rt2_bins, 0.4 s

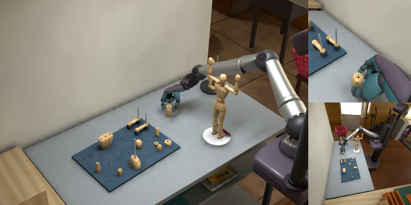R 718 120 52, -17 33 -93, 89 45 0, 23, tips 15 21 124, 15 74 126, 6 43 74, -10 40 66, -21 39 60. Base. Camera -703 1328 1517, 62 -49 -61, -62 -79 0

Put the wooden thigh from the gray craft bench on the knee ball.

0 128 128 128 128 128 128 223 128 131 128 128 123 128 128 128 128 128 128 128 128 128 128 128 128 128
